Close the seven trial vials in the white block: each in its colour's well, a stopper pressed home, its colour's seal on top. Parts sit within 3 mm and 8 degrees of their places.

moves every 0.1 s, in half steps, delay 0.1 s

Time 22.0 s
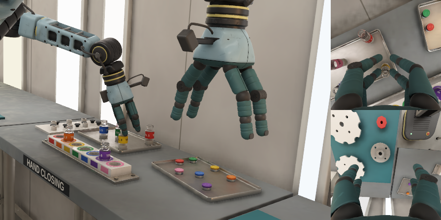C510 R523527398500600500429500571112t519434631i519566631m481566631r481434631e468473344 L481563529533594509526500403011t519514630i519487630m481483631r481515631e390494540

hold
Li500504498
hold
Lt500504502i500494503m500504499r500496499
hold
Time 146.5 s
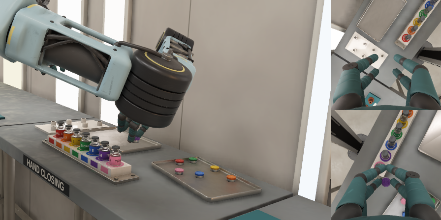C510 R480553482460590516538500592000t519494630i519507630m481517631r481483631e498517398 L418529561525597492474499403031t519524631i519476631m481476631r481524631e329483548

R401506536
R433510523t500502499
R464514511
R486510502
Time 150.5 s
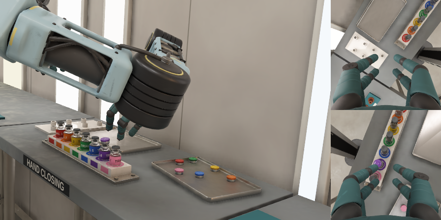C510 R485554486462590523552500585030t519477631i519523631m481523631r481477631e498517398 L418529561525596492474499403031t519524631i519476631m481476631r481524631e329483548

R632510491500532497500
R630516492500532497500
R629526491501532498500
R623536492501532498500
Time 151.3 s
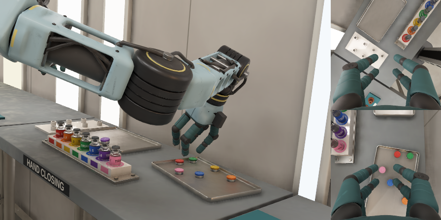C510 R523563484471590534577501564030t519477631i519523631m481523631r481476631e498517401 L418529561525597492474499403031t519524631i519476631m481476631r481524631e329483548

R508528499
R501514498
hold
hold
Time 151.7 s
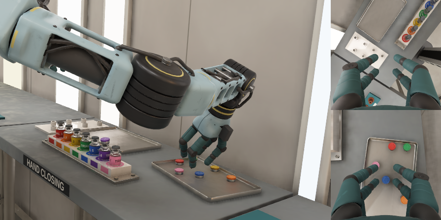C510 R525568484473590534579500561030t519477631i519523631m481523631r481476631e498518401 L418529561525597492474499403031t519524631i519476631m481476631r481524631e329483548

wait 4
R497498500
hold
hold
hold
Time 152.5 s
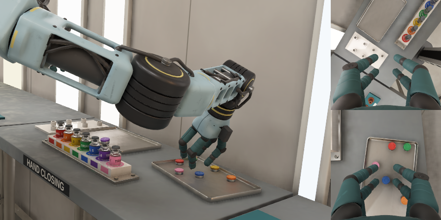C510 R525568484473590534579500561030t519477631i519523631m481523631r481476631e498519401 L418529561525597492474499403031t519524631i519476631m481476631r481524631e329483548

R497508498e502496501
R497518498
R498526499
R500526497
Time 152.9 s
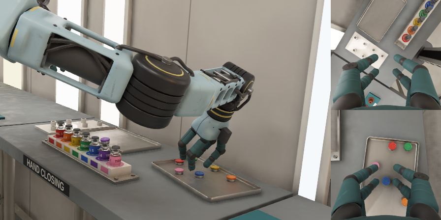C510 R525570484473590534579500561030t519477631i519523631m481523631r481476631e498518401 L418529561525597492474499403031t519524631i519476631m481476631r481524631e329483548

R500520497
R498512499t500504500i500495500m500495500r500505500
R498506499
R498504499i500495500m500495500
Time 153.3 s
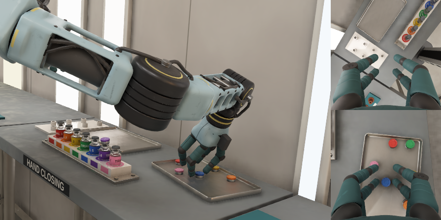C510 R525573484473590534579500561025t519479631i519520631m481520631r481479631e497519401 L418529561525597492474499403031t519524631i519476631m481476631r481524631e329483548

Rt500504500i500495500m500495500r500505500
Ri500495500m500495500r500505500
Rt500504501i500495500m500495500r500505500
Rt500504501i500495500m500500499r500499500
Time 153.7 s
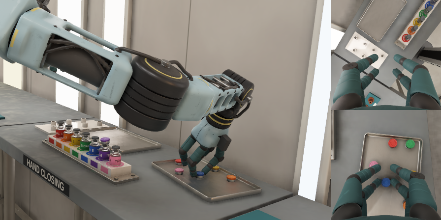C510 R525573484474590535579500561015t519483631i519515631m481518632r481482631e497519401 L418529561525597492474499403031t519524631i519476631m481476631r481524631e329483548

Rt500504501i500495500m500500499
Rt500506500i500495500
Rt500506500i500495500
Rt500506499i500495500m500501500
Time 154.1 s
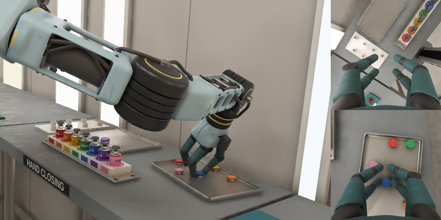C510 R525573484473590534579500561004t519490632i519510631m481518631r481482631e497519401 L418529561525597492474499403031t519524631i519476631m481476631r481524631e329483548

Rt500506499i500495500
Rt500502499i500497498m500496499r500504499
Rt500504498i500494497m500492498r500508498
Rt500501499i500497498m500495499r500505499
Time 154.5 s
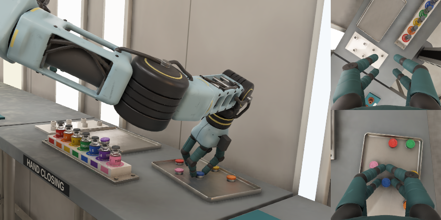C510 R525573484473590534579500561000t519493631i519506631m481518631r481483631e497519401 L418529561525597492474499403031t519524631i519476631m481476631r481524631e329483548

Rt500502499i500496498m500495499r500505499
Rt500502499
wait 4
R498492499
R496482499
R483460502502506501500
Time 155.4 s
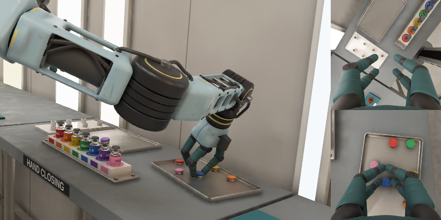C510 R525573484473590534579500561000t519493630i519506630m481518631r481483631e498519401 L418529561525597492474499403031t519524631i519476631m481476631r481524631e329483548

R466442505500514500500
R436432512500520500500
R407432518500526500500
R383440523500528500500
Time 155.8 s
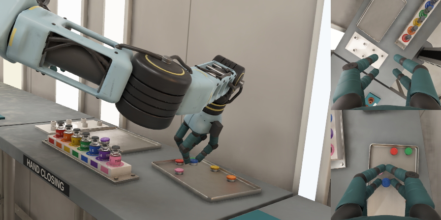C510 R517563486477590537585500553000t519493630i519506630m481518631r481483631e498517396 L418529560525597492474499403031t519524631i519476631m481476631r481524631e329483548

R372450525500528500500
R365460527500528503500
R364468526500530503500i500497499
R363474527500530503500
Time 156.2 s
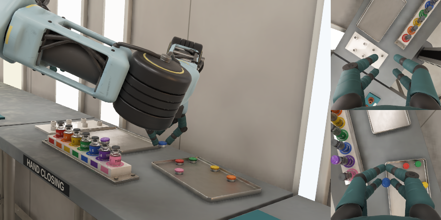C510 R497556491484590540592500539000t519493630i519506630m481518631r481483631e498518393 L418529561525597492474499403031t519524631i519476631m481476631r481524631e329483548

R361478526502530501500e497510530
R361482526502530501500
R363488527502528501500
R378496524502526501500
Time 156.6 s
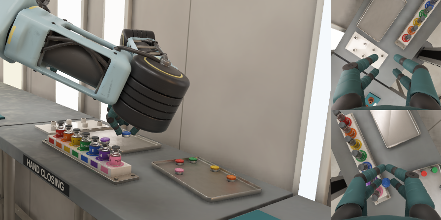C510 R475553495490590542597499523000t519493630i519506631m481518631r481483631e497520399 L418529561525597492474499403031t519524631i519476631m481476631r481524631e329483548

R398504519502522501500
R432510512502516501500
R464514505
hold
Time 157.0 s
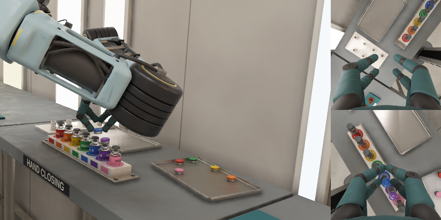C510 R462555498495590543599500513000t519493630i519506631m481518631r481483631e495524406 L418529561525597492474499403031t519524631i519476631m481476631r481524631e329483548

R497506498
hold
hold
hold
hold
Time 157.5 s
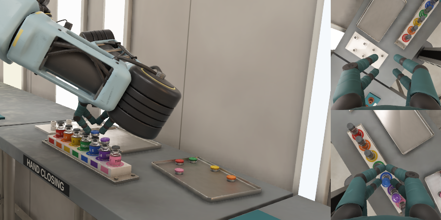C510 R462556498494590544599500513000t519493630i519506631m481518631r481483631e495524406 L418529561525597492474499403031t519524631i519476631m481476631r481524631e329483548

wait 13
R501500498
R501502498
R501506498
R500510497
R500512497
R500514497
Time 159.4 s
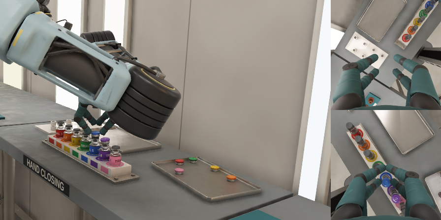C510 R462557499494590544599500513000t519493630i519506631m481518631r481483631e495525406 L418529561525597492474499403031t519524631i519476631m481476631r481524631e329483548

R500512497
R500512497
Rt500498500i500500499m500497499r500503499
R501508498t500492501i500508501m500500499r500500499
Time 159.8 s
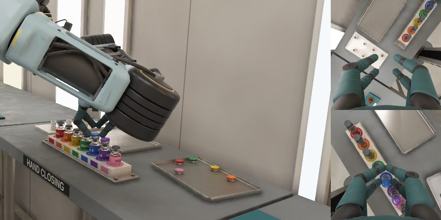C510 R462558499494590544599500513000t519493630i519506631m481518631r481483631e494525406 L418529561525596492474499403031t519524631i519476631m481476631r481524631e329483548

Rt500488501i500513501m500502500r500498500
Rt500489501i500512501r500498500
Ri500508500m500502501r500498500
hold
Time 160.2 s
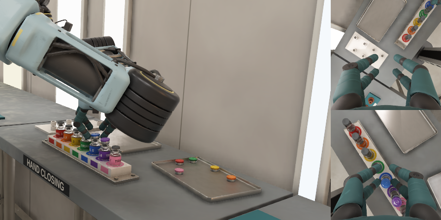C510 R462559499494590543599500513020t519481632i519518631m481519631r481481631e494525405 L418529561525597492474499403031t519524631i519476631m481476631r481524631e329483548

hold
hold
R500482497500502500500t500500499
R507466498500504500500t500497500i500504500m500503500r500497500
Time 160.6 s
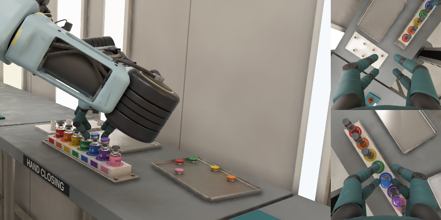C510 R462559499494590543599500513024t519480631i519520631m481521631r481480631e494525405 L418529561525597492474499403031t519524631i519476631m481476631r481524631e329483548

R532450491500512500500
R562448486500520500500t500497500i500503500
R594460480500526500500e518468466
R614478477500530500500e515470456
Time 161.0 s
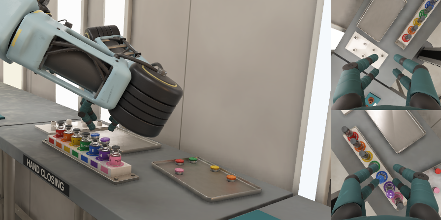C510 R470551497498590544600500504030t519477631i519523631m481523632r481477631e496522403 L418529561525596492474499403031t519524631i519476631m481476631r481524631e329483548

R623498475500532500500
R626510474500532500500
R626524474500532500500
R625532473498532499500
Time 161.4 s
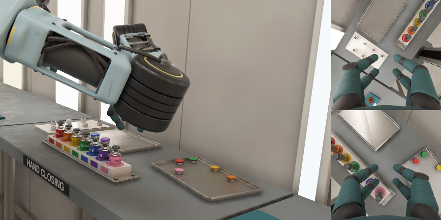C510 R490552494505590543599501487031t519476631i519523631m481523632r481477631e498519395 L418529561525596492474499403031t519524631i519476631m481476631r481524631e329483548

R622542473498532499500
R616550474500532497500
R604558477501530498500
R584562480501526498500
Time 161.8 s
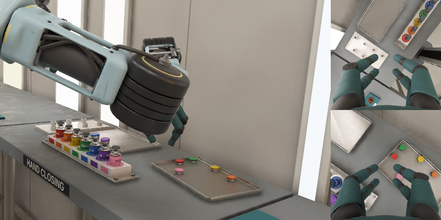C510 R509560490512590541595501470031t519476631i519523631m481524632r481477631e497519391 L418529561525597492474499403031t519524631i519476631m481476631r481524631e329483548

R555556486501520498500
R529544491
R511526496
R502512497
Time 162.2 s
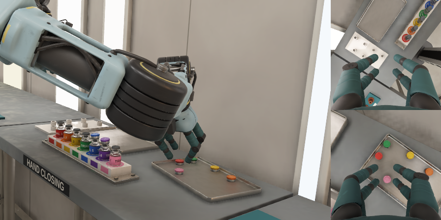C510 R517567488516590540593501462031t519476631i519523631m481524632r481477631e496521390 L418529561525597492474499403031t519524631i519476631m481476631r481524631e329483548

hold
hold
hold
R501510498
R503520500
